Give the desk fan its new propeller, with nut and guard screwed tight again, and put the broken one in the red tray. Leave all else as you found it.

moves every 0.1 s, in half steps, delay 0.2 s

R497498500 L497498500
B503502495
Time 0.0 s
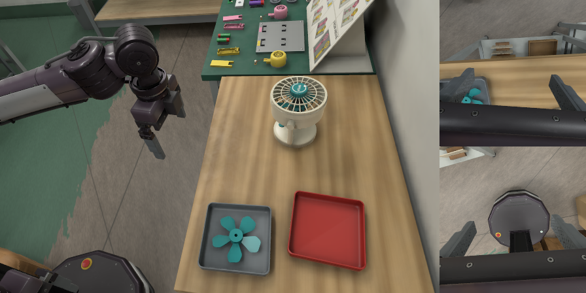C551 R412627265500600500469500405110e327575232 L457616354500600500531500595110e368574341

B512506483
R500500497 B523511468
B533516454
B541519444
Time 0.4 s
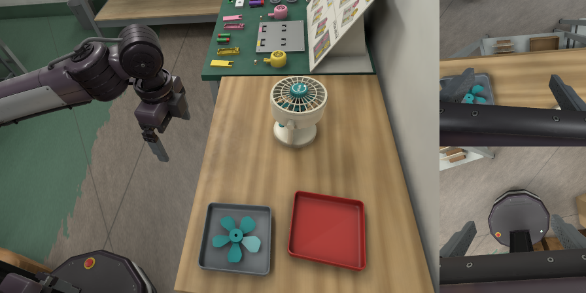C551 R413626263500600500466500406110e328575233 L462616350500600500534500594110e372574340

L506502497 B545520439
B545520437
B543519440
B537517448
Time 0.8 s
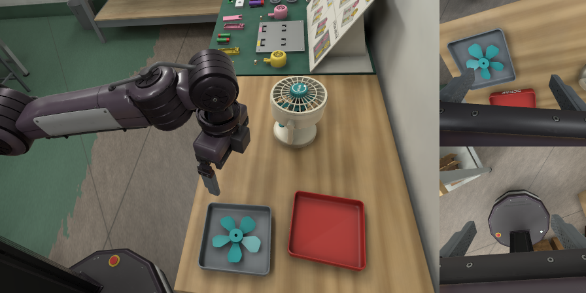C551 R429627248499600500450500413110e338575234 L493617326499600500550500587110e399574333

B529513460
L491496502 B518509474
B507504489
hold
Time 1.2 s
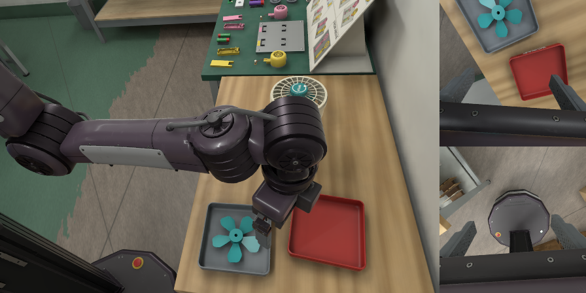C551 R439627234499600500438500422110e346575233 L512617301499600500562500578110e423574322

hold
hold
hold
hold
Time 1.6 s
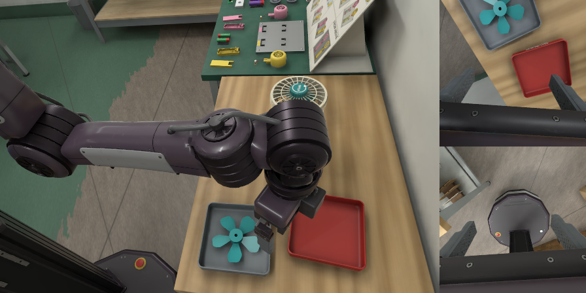C551 R437627234500600500437500422110e347575233 L512616300500600500563500578110e425574320

R501500499
hold
hold
hold
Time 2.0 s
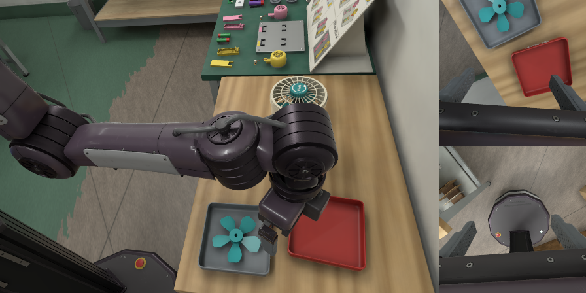C551 R439627233499600500437500422110e348575233 L513617300499600500563500578110e426574320

L503496521500512500460
L511494547500528500460
L517490571500544500460
L520486593500554500500
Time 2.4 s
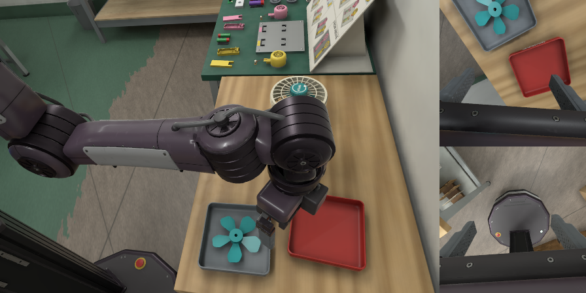C551 R438627233500600500437500422110e348575233 L514616303500600500568500573110e426574320

L523484607501560499500
L524484611500560497500
L524486611500560500460
L524486611501560499500
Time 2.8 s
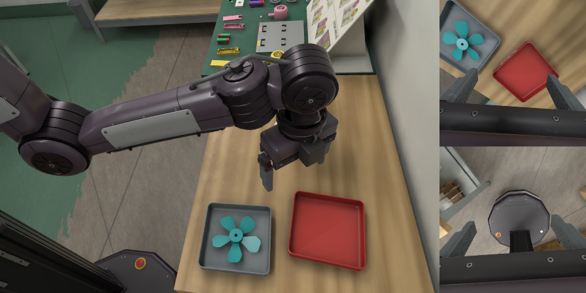C551 R439627234500600500437500422110e348575233 L519613325500600500592500538093e429573320

L525486613501560499500
L525486613501560499500
L525486613501560499500
L524488611500560500500
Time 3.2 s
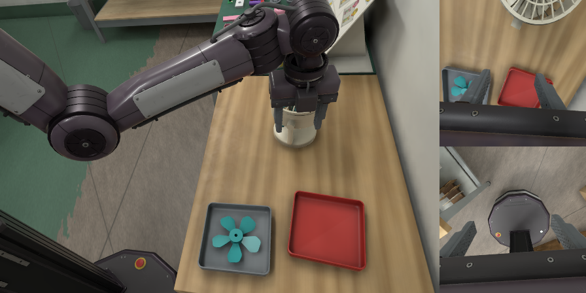C551 R439627233500600500437500422110e348575233 L526611350500600500600500493060e439570324

L523490604500558500500
L520490596501556499500
L514492574501548499500
L508494550501534499500
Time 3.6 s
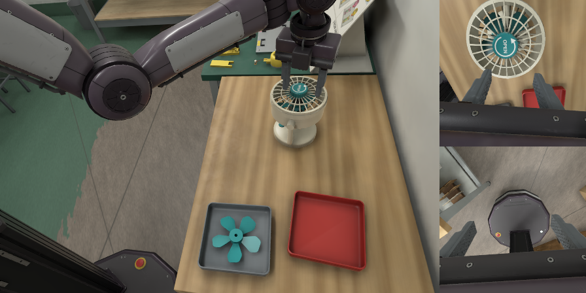C551 R439627234500600500437500422110e348575233 L532609374499600500586500449061e451562336

L502496523501516499500
hold
L496498498
hold
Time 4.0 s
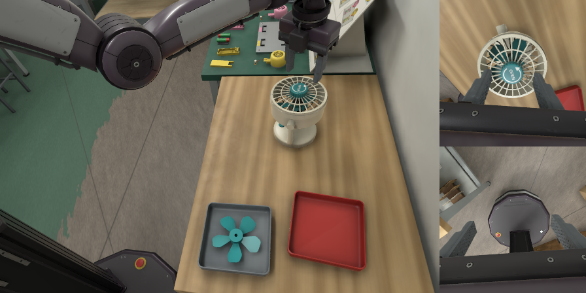C551 R439627234500600500437500422110e348575233 L534609383500600500573500432061e455556345

hold
hold
hold
L494496500
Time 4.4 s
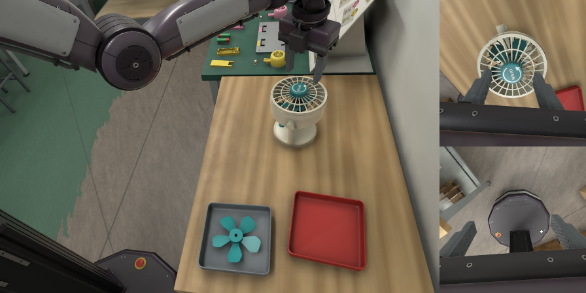C551 R439627233500600500437500422110e348575233 L534609383500600500573500432061e455556345

hold
hold
hold
L492510494
L488522490499502499500
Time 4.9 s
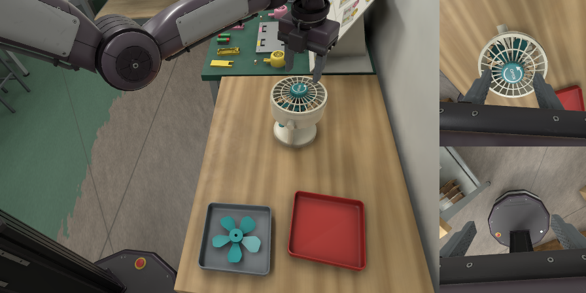C551 R439627233500600500437500422110e348575233 L534609383500600500573500432061e455556345

L489530488
L490530493
L493530495
L494524497
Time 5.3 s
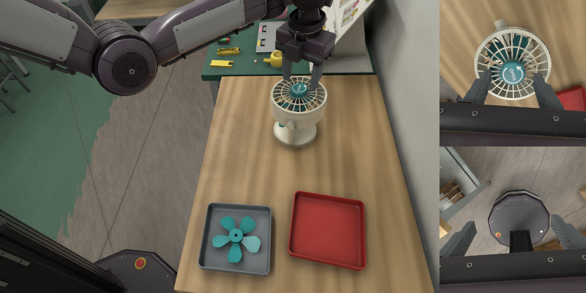C551 R439627233500600500437500422110e348575233 L532614382500600500573500431061e453558345

L496512498
hold
hold
L497496500500500500460
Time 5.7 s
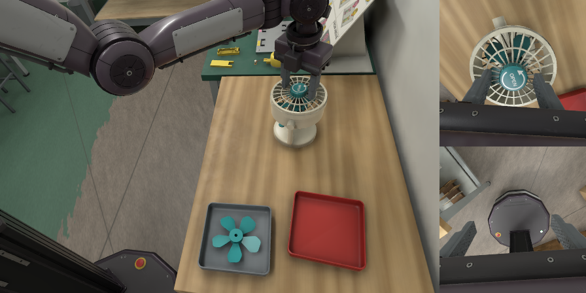C551 R439627234500600500437500422110e348575233 L532619381500600500573500431061e452558346

L497496500500500500460
L497496500500500500460
hold
L497498500500500500460
L497498500500500500460
L496498498500500500490
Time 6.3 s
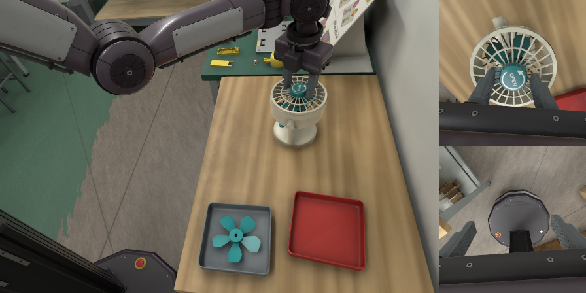C551 R439627234500600500437500422110e348575233 L532619381500600500573500431044e452558346

L496498501500500500490
L496498501500500500490
hold
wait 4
L496508498
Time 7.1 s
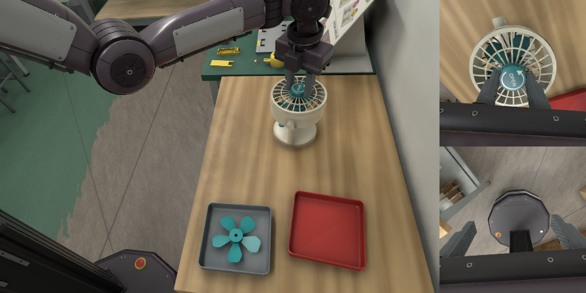C551 R439627233500600500437500422110e348575233 L532619381500600500573500431037e452558346

L496516498500496500500
L496518498499484499500
L496518498500468500500
L496518498499450501500
L496518498499434501500
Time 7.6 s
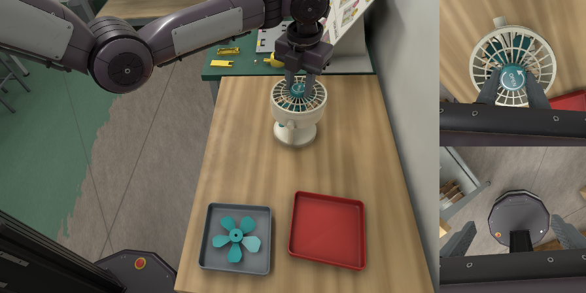C551 R438627233500600500437500422110e348575233 L532619381500600500576500435037e452558346

L496518498499418501500
L496518498499408501500
L494516500500398500500
L494516500500392500500
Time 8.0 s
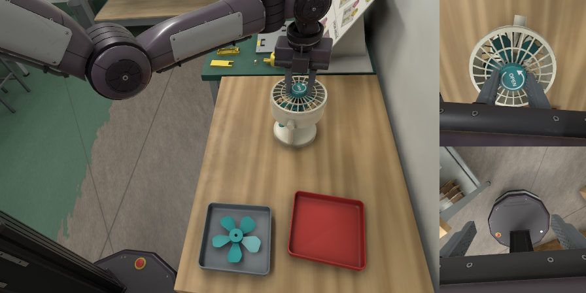C551 R438627233500600500437500422110e348575233 L532619381500600500597500478037e451559344

L494514500499390501500
L494512500499390501500
L493512498500388500500
L493512498499388501500
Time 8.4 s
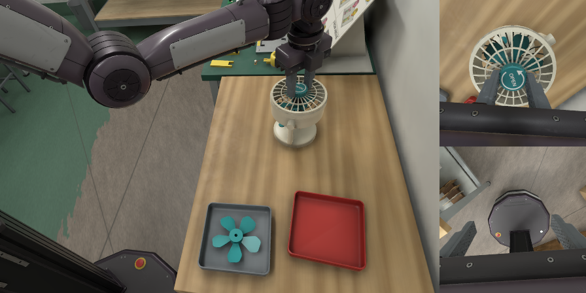C551 R438627233500600500437500422110e348575233 L532619381500600500584500555037e451560341

L493512498499388501500e519490491
L493512498500390503500
L493512498497390503500
L493512498499388501500
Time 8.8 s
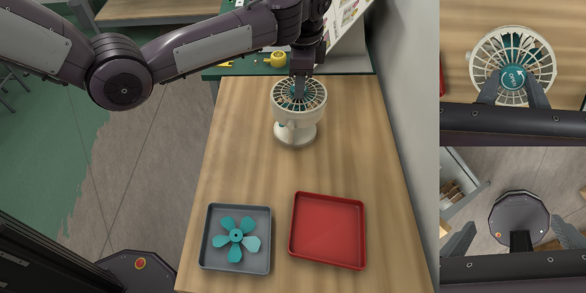C551 R438627233500600500437500422110e348575233 L532619381501600500513500599037e453560339

L493512498499388501500
L493512498497390500500
L493512498497390500500
L493512498497388500500
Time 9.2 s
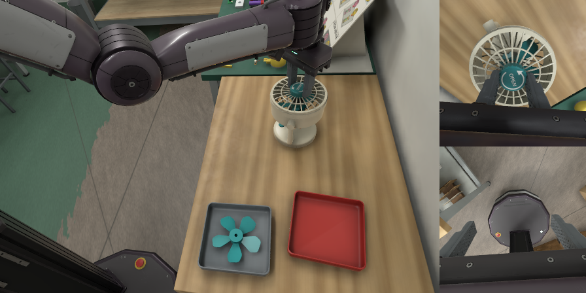C551 R438627233500600500437500422110e348575233 L532619382501600501434500575037e458556338

L493512498497388500500
L494512497497390500500
L494512497500390500500
L494512497500388500500
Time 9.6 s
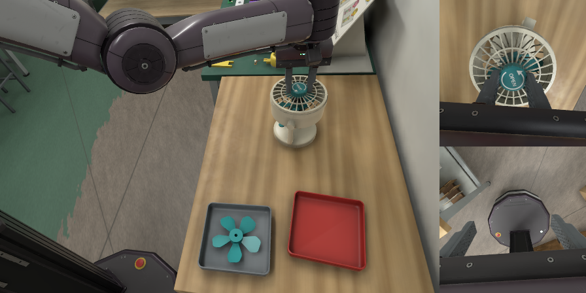C551 R438627233500600500437500422110e348575233 L532619382500600500400500500037e465550336

L494512497500388500500
L494512497500390500500
L494510497499390501500
L494508497499390501500
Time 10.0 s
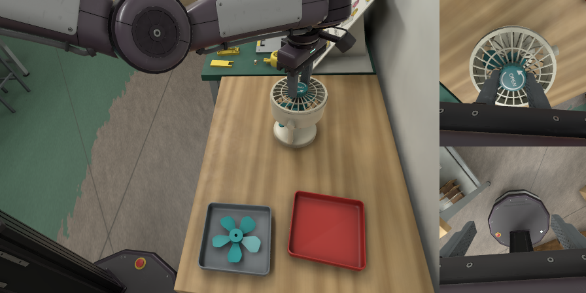C551 R438627233500600500437500422110e348575233 L532618382501600500434500425037e472543335

L494506497499390501500
L494506497499388501500
L496504498499388501500
L496502498499392501500
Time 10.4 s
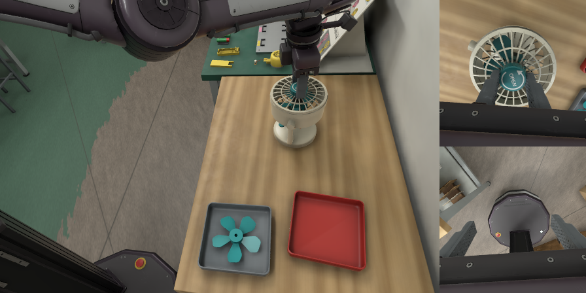C551 R439627233500600500437500422110e348575233 L532618381501600500513500401037e475538333

L496500498500404500500
L496500498500422500500
L496500498500454500500
hold
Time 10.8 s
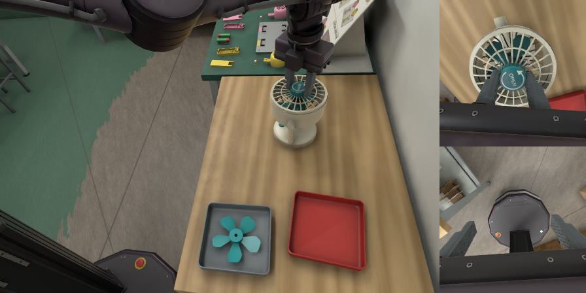C551 R439627234500600500437500422110e348575233 L532618381500600500580500440037e477534333

hold
L496484498
L496468498
L496462498
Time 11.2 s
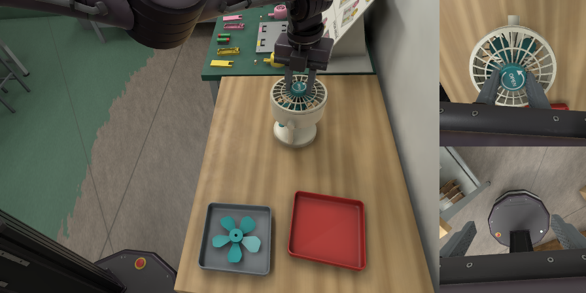C551 R439627234500600500437500422110e348575233 L532618381500600500590500457037e478533333

L493464498
L494478500
L496492498
hold
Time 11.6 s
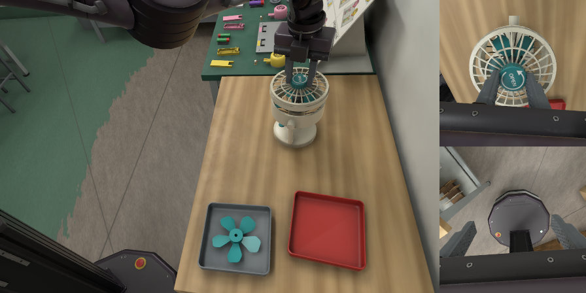C551 R439627234500600500437500422110e347575233 L532611381500600500590500457037e479531331

L497498500
hold
L494496497499502499500
L482494489499516499500e507490478
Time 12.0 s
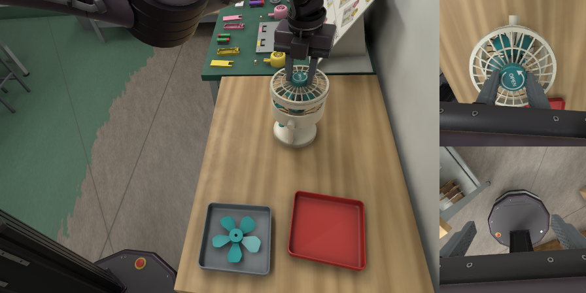C551 R439627234500600500437500422110e347575233 L532611381500600500590500457037e479531331

L467494476500534500500e512484448
L449490460500554500500e510482423
L433488451500568500500e504486412
L420492443501576501500e495488406
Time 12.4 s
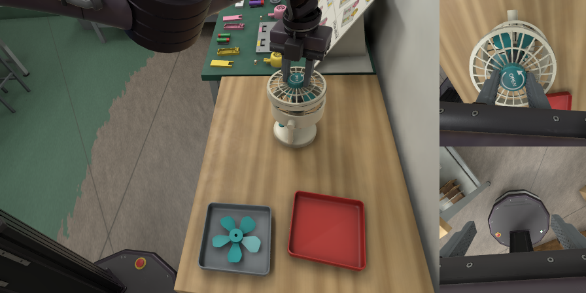C551 R439627234500600500437500422110e347575233 L529610379501600499584499446037e481529325

L415500437501580501500e490484406
L416522439500580500500e486480417
L422544442500582500500e487480436
L435568453501582501500e489490459
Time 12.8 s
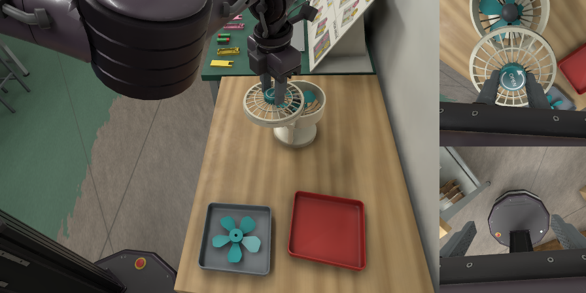C551 R439627233500600500437500422110e347575233 L513609367501600500542500409037e480526303

L451586464501582501500e480526475
L467596476500582500500
L479600484500580500500e456582497
L486592491500580500500e456580505
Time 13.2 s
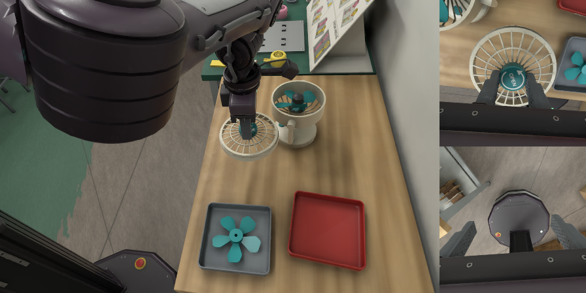C551 R438627233500600500437500422110e348575233 L498624356500600500480500402037e476526292

L489580494499580499500
L494558497500566497500
L499538499500548497523
L499520499500528500500
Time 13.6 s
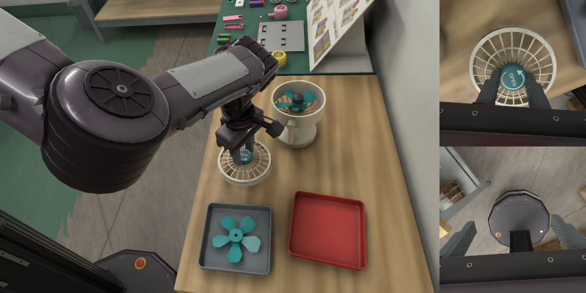C551 R439627234500600500437500422110e348575233 L495645354499600499426499432037e467543294

hold
hold
hold
hold
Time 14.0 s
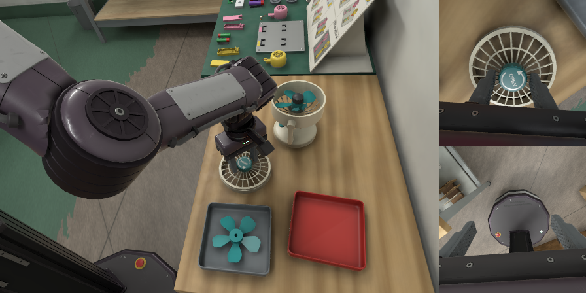C551 R439627233500600500437500422110e348575233 L495651353500600500412499452057e464547295

hold
hold
L499478501501522499481
L499456501501548499500
L500432503500574500500
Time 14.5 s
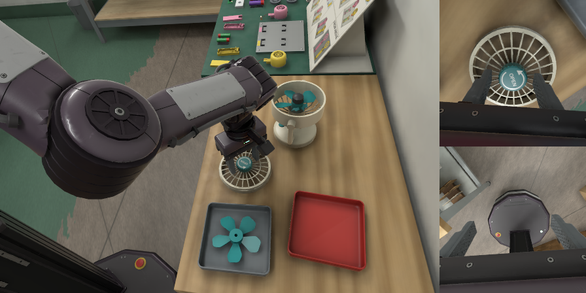C551 R439627234500600500437500422110e348575233 L495650353500600500411500454060e464547295

L507414510500594500500
L520410519499596501500
L534414528499592501500e537478531
L549426542500594500500e565446541
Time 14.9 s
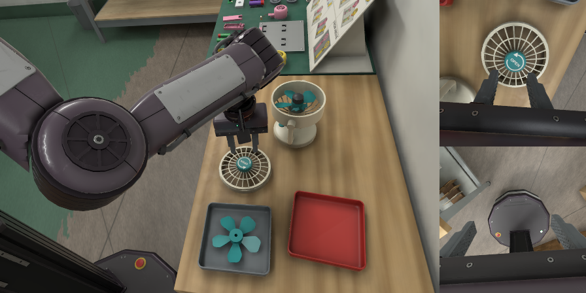C551 R438627233500600500437500422110e348575233 L497634355501600500401501513041e460549292

L566436554500600500500e573432558
L575454561499604501500e569428578
L579470566500604500500e561426593
L577484563500604500500e545430600
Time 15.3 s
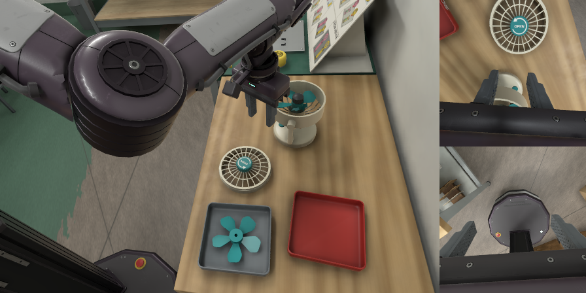C551 R439627233500600500437500422110e348575233 L510619365500600500436500577041e472540301

L573494558501604499500e525448607
L558498545500588497500
L538502530500566497500
L518504513501538499500
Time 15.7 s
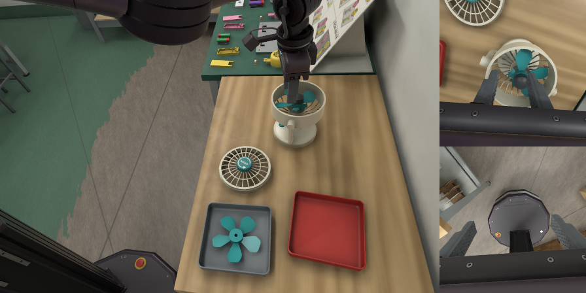C551 R439627234500600500437500422110e348575233 L528617379500600499509501600041e482525323

L504500502501514499500
hold
hold
hold
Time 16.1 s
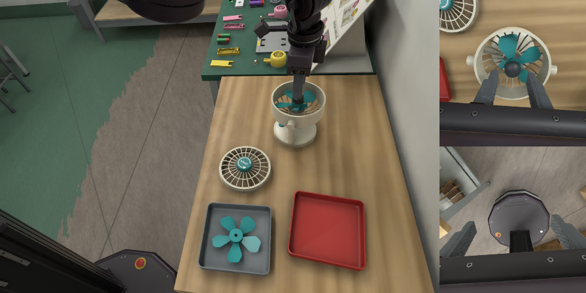C551 R439627233500600500437500422110e347575233 L532618381500600500533500594041e481525333

hold
L496498501
Le493516510
Le487530507
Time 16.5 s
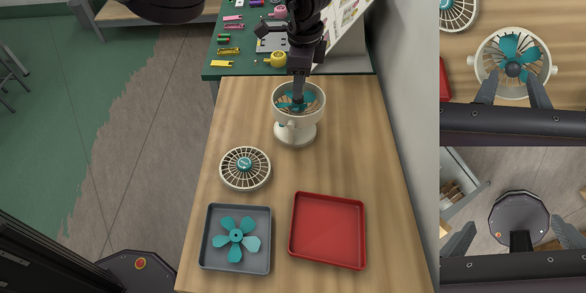C551 R439627234500600500437500422110e347575233 L532618381500600500533500594041e481526333

L494498497e486532505
Le484534506
Le483532505
Le483532505
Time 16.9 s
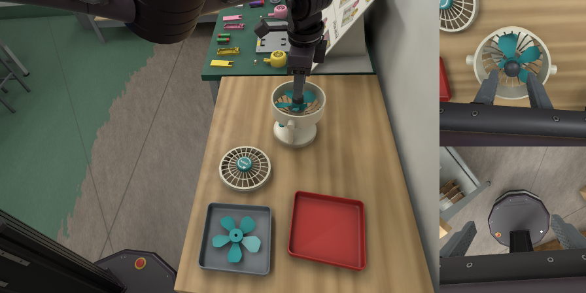C551 R439627233500600500437500422110e347575233 L532618382500600500533500595041e479531333

Le480534508
Le477536508
Le474536507
Le471536510
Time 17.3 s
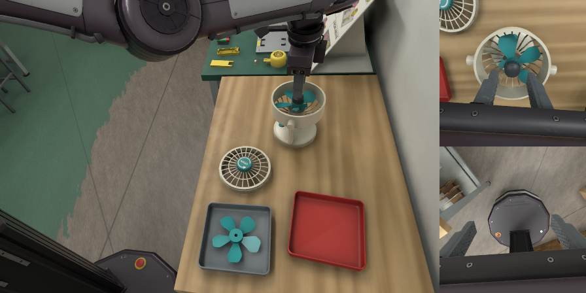C551 R439627234500600500437500422110e347575233 L532618382500600500533500594041e474539333

Le467538511
Le464538511
Le464534511
Le466530510
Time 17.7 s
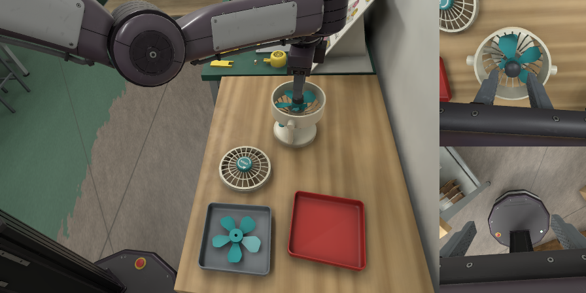C551 R439627233500600500437500422110e348575233 L532618381500600500533500594041e468548335

Le470528509
Le473524506
Le479516503
hold
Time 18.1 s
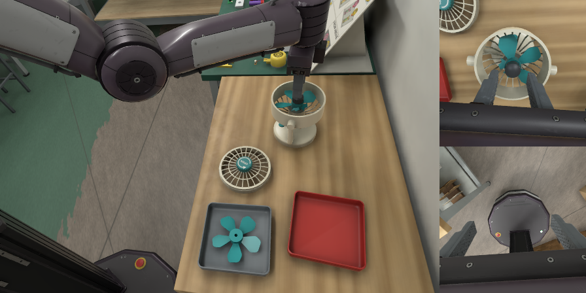C551 R439627234500600500437500422110e348575233 L532618381500600500533500594041e459555338

hold
hold
L499514499500516500500
L497532500500534500500
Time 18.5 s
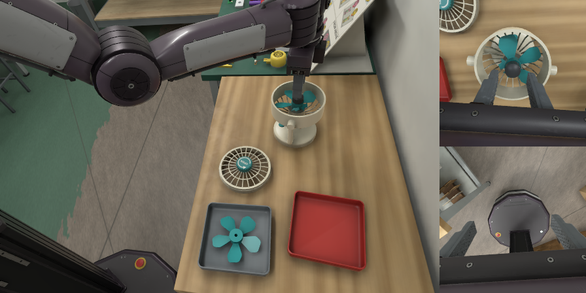C551 R439627234500600500437500422110e348575233 L532618381500600500533500594041e456558339

L496536498499540499500
L497530500499544499500
L497516500501562499500
L496502501501582499500
